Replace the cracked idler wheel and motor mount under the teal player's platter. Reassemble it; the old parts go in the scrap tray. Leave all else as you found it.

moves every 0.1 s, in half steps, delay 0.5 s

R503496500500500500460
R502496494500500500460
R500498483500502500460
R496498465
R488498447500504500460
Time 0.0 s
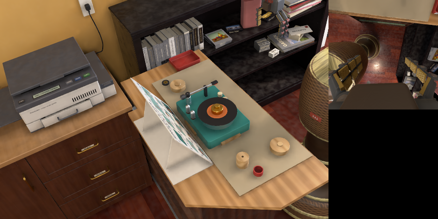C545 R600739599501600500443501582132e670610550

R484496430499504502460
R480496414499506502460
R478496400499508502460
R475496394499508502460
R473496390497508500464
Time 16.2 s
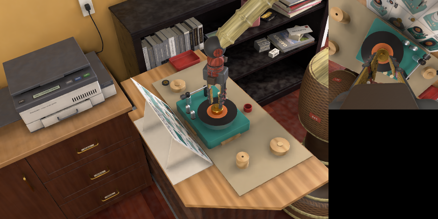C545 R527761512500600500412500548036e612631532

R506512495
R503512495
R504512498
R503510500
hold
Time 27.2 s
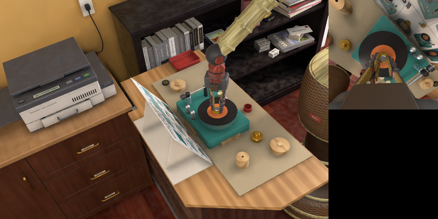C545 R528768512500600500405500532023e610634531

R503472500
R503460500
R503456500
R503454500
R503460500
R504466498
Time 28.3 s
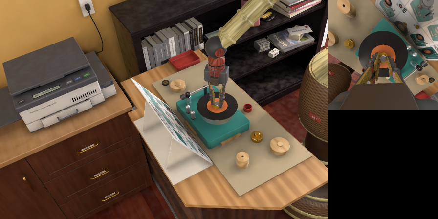C545 R528759512500600500405500532023e614631531

R534492408
R537494396
R538494392498498499500
R539494390
R538494392
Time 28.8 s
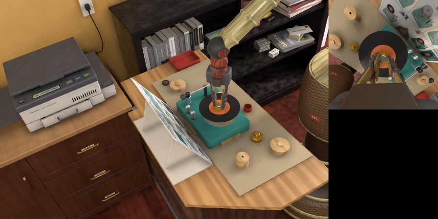C545 R531757502500600500405499532023e617629527

R537500401
R533508413
R525514431
R516516450
R511516471
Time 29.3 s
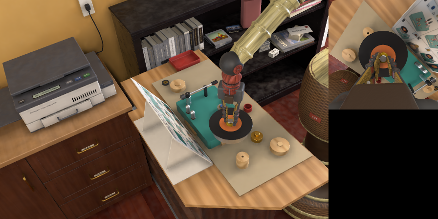C545 R540757476500600500405500531023e620630515

R508512486
R503506495
R503502500
hold
R500496503
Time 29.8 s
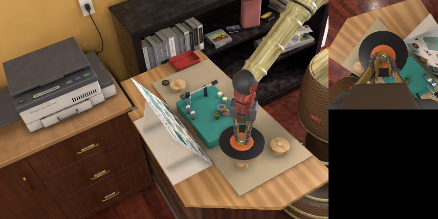C545 R546761457500600500405500531023e620634507

hold
hold
hold
hold
hold
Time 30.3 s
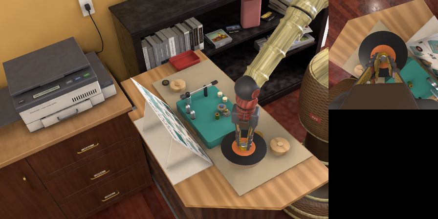C545 R547763455500600500405500531023e619635506

R499494504
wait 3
R502494504
R502498504
R502502504
R500506503
R500506503
R500506503
R500506503
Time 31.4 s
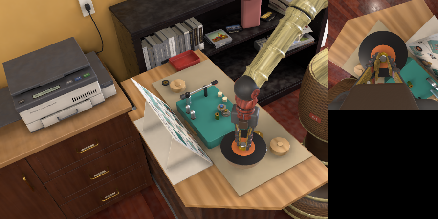C545 R547763456500600500405500531023e619635506

R502506504
R503506502
R503506502
R500506503
R500506503
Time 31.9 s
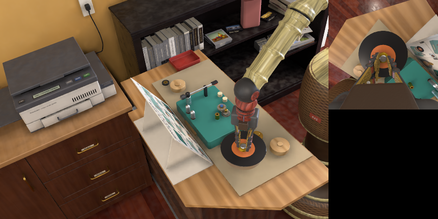C545 R547766456500600500405500531023e618636506

R500506503
R500506503
R500506503
R500504503
R500506503
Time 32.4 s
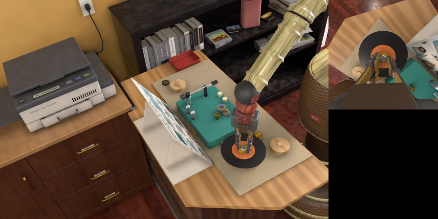C545 R547769456500600500405500531023e617637505

R500506503
R502506504
R502504501
R502506501
R500506503
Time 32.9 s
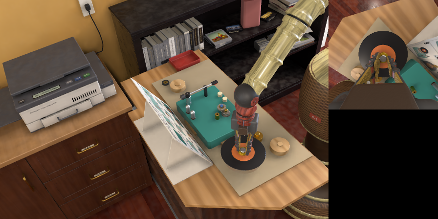C545 R547772456500600500405500531023e616639504

R500506503
R500504503
R502504504
hold
hold
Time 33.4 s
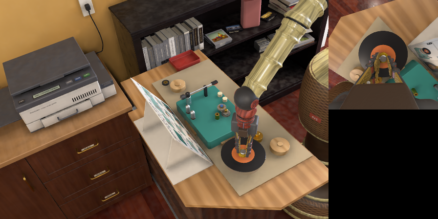C545 R547775456500600500405500531023e615640503

R500498503500500500510
hold
hold
hold
hold
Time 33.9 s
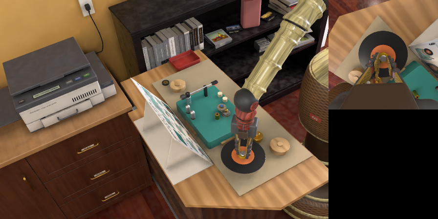C545 R547777456500600500405500531023e614641503

hold
R503496502
R503488502
R502478504500500500491
R500466510499496502500
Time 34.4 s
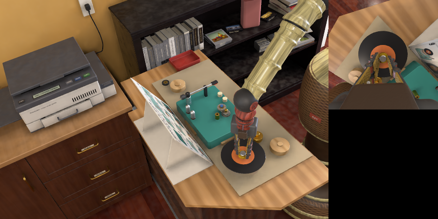C545 R547777456500600500405500531029e614641503

R498460520499492502500
R494460535500486500500
R492466549501482498500
R489474561500476500500
R487482569500470500500
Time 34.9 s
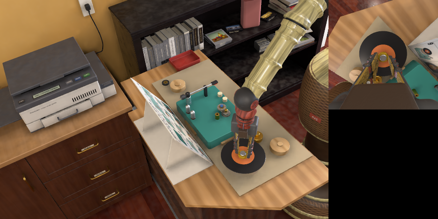C545 R547774456500600500405500530032e616639504

R486488578500466500500
R487494584503464500500
R485496586502464501500
R487498584502462501500
R487498584502462501500
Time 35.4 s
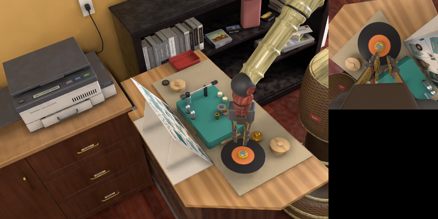C545 R545767466499600499401500516024e618635510

R487496584502462501500
R488498585503464500500
R485496586503464500500
R487496584502464501500
R485496583500464500500
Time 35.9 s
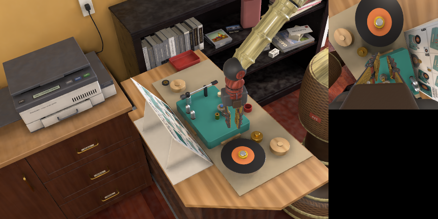C545 R541766489500600499402499480024e617631521

R490498576500466500500
R489498566502470501500
R493502551502476501500
R495506538502482501500
R500512524502488501500
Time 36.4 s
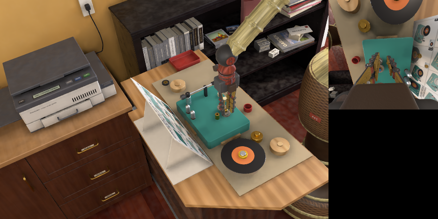C545 R537767510500600499413499450024e616631531

R501514513502494501500
R503514507
R503512502
R504508501
R503506500
